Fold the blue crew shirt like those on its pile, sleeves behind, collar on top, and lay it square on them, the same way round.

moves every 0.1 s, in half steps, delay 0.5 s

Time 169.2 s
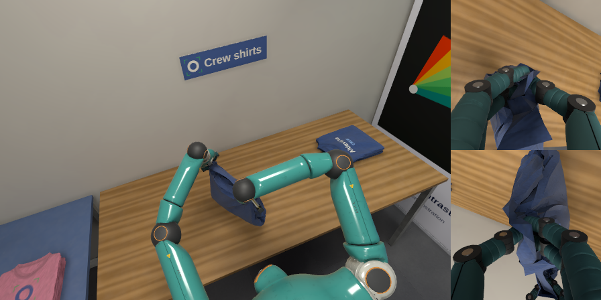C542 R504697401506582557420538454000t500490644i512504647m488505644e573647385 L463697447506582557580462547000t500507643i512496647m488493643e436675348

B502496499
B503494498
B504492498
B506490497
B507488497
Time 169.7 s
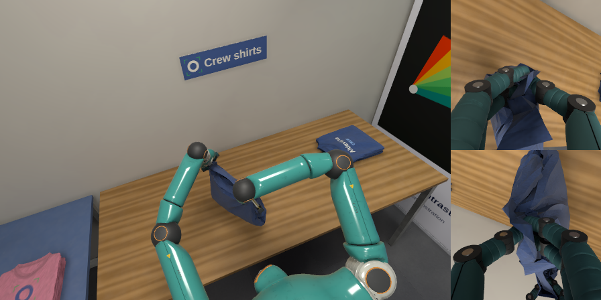C542 R504697401506582557420538454000t500490644i512504647m488505644e573647385 L463697447506582557580462547000t500507643i512496647m488493643e436675348

B508487496
B509485495
B510482495
B511480495
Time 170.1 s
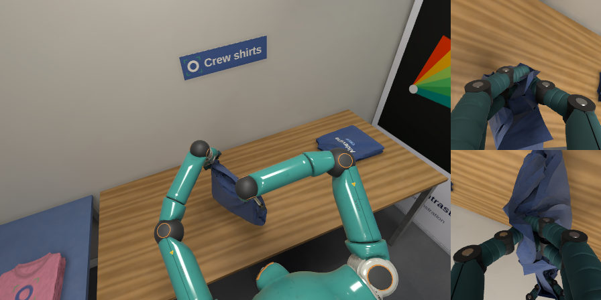C542 R507697404507582557420538454000t500490644i512505647m488505644e575647387 L466697450506582556580462547000t500507643i512496647m488493643e438675351

B512479494
B513477493
B514475493
B515474492
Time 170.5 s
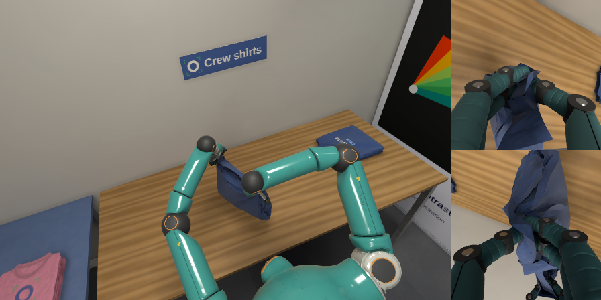C542 R512697409507582557419538455000t500490644i512505647m488505644e580647391 L473697456507582556581462545000t500507643i512496647m488493643e443675357

B516472492
B517470491
B517469491
B518468491
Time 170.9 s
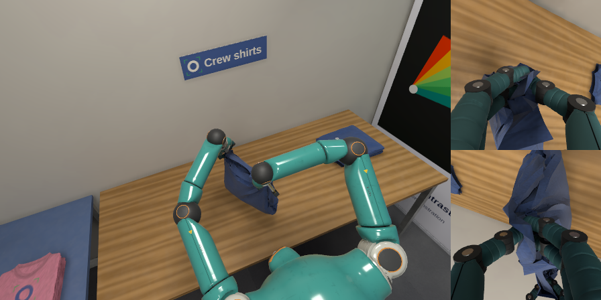C542 R522697418508582557418538457000t500490644i512505647m488505644e589647398 L483697466508582556581462544000t500507643i512496647m488493643e451675367

B519467490
B520465490
B520464490
B521463489
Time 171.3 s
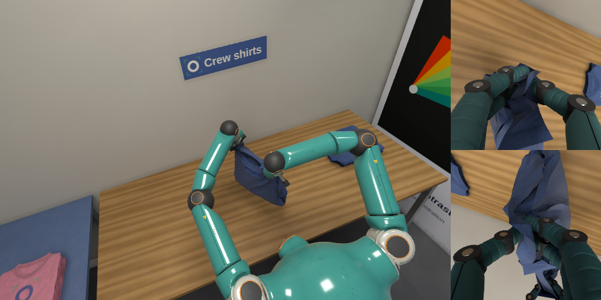C542 R536697431510582556417538459000t500490644i512504647m488505644e603647410 L498697479509582556583462542000t500507643i512496647m488493643e465675383

B521463489
L500498500 B522462489
B522461489
B522460488
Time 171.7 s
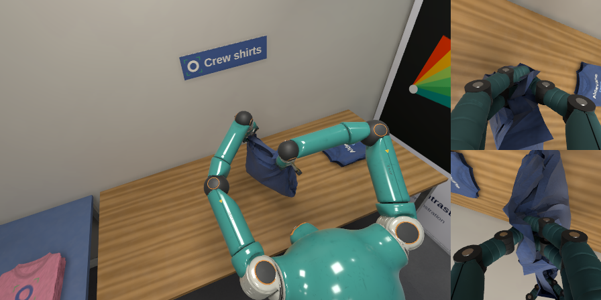C542 R549697442511582556416538461000t500490644i512505647m488505644e614647418 L512697492511582556584462540000t500507643i512496647m488493643e475675394

B523459488
B523459488
B523459488
B523459488
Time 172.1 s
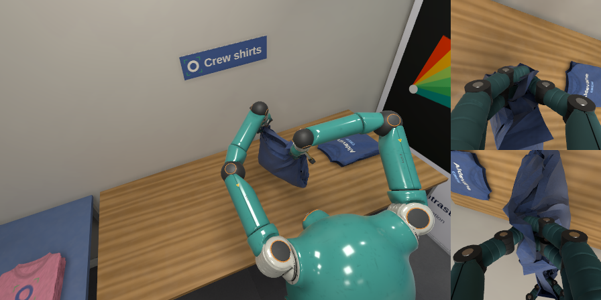C542 R566697456513582556415538464000t500490644i512504647m488505644e630647430 L531697506513582555585462537000t500507643i512496647m488493643e490675410

B523459488
B523459488
B524459488
B523459488
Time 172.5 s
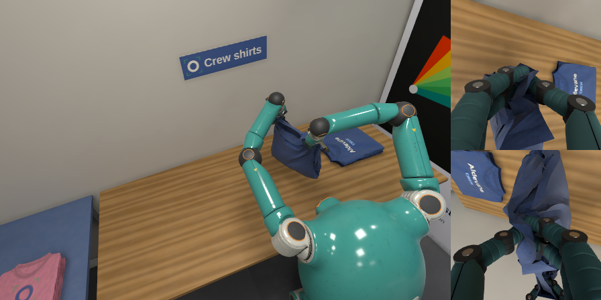C542 R587697472516582555413538468000t500490643i512505647m488505644e653647444 L555697524515582555586462533000t500507643i512496647m488493643e512675431

B523459488
B523460489
B522460489
B522461489
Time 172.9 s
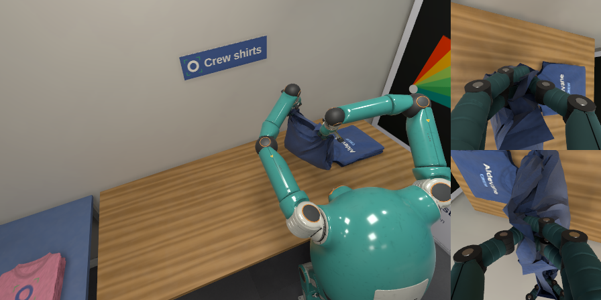C542 R604697483517582555412538470000t500490643i512505647m488505644e666647453 L574697536517582554587462530000t500507643i512496647m488493643e525675443

B522462489
B521463489
B520463489
B520464489
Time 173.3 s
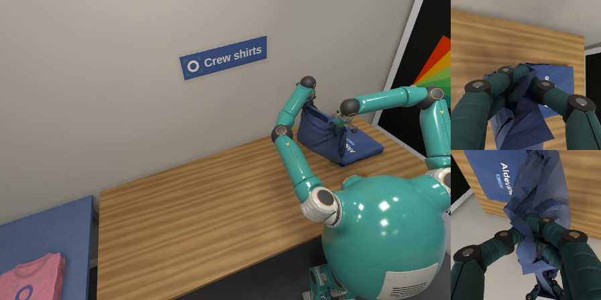C542 R624697496519582554411538473000t500490643i512505647m488505644e685647463 L595697550519582554588462527000t500507643i512496647m488493643e544675459

B520466490
B519467491
B518468491
B517470491
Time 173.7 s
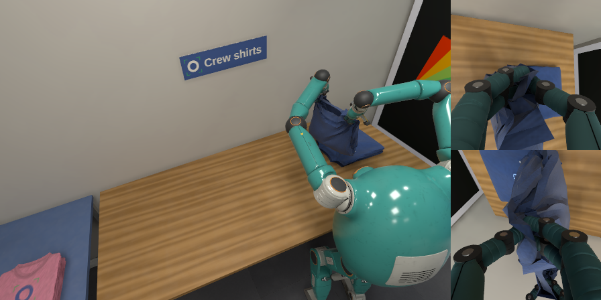C542 R645697509521582553411538477000t500490643i512505647m488505644e707647475 L618697564521582553589462524000t500507643i512496647m488493643e566675476

B516471491
B515473492
B515474493
B514476493
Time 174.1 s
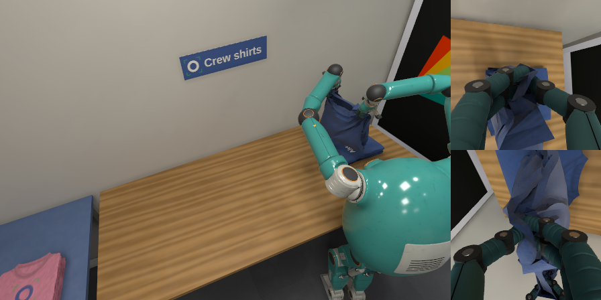C542 R660697517523582553410538479000t500490643i512505647m488505644e719647480 L635697573522582552590462522000t500507643i512496647m488493643e578675485

B513477493
B512479494
B511481495
B509484495
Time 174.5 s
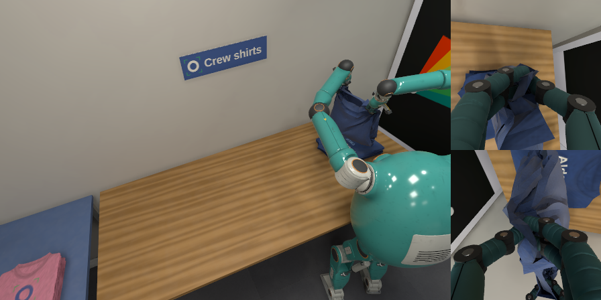C542 R675697524524582552409538481000t500491643i512505647m488505644e734647487 L651697581523582552591462520000t500507643i512496647m488493643e592675495

B508486496
B507487496
B506489497
B505491497
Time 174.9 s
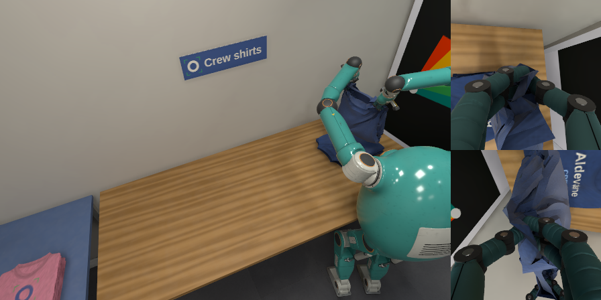C542 R686697530525582552409538483000t500491643i512504647m488505644e745647491 L664697587524582551591462518000t500507643i512496647m488493643e604675502

B504493498
B503495499
B502497499
hold
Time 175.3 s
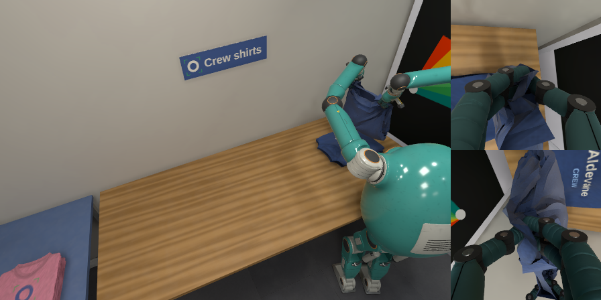C542 R694697533526582551409538484000t500491643i512504647m488505644e752647494 L671697591525582551591462517000t500507643i512496647m488493643e611675507

hold
hold
hold
R500500500
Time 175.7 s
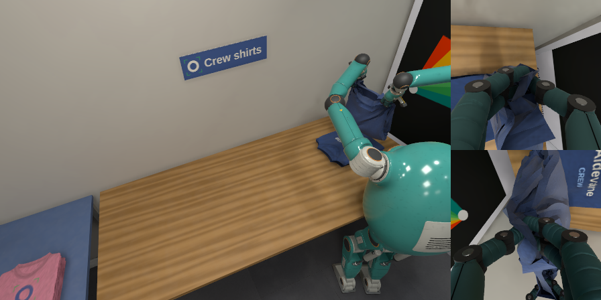C542 R697697535526582551409538485000t500491643i512504647m488505644e756647496 L675697592525582551591462516000t500507643i512496647m488493643e615675509

hold
hold
hold
hold
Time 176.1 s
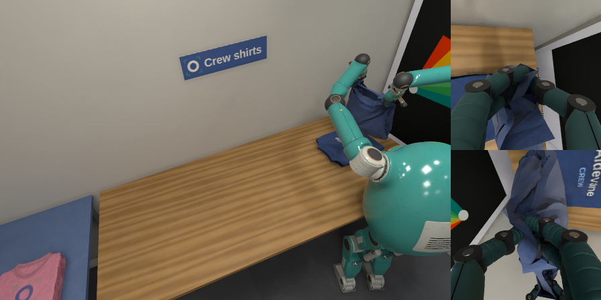C542 R697697535526582551409538485000t500491643i512504647m488505644e756647496 L675697592525582551591462516000t500507643i512496647m488493643e615675510

hold
hold
hold
hold
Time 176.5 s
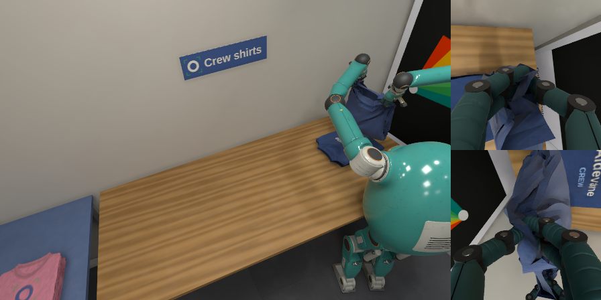C542 R697697535526582551409538485000t500491643i512504647m488505644e756647496 L675697592525582551591462516000t500507643i512496647m488493643e615675510

hold
hold
hold
hold
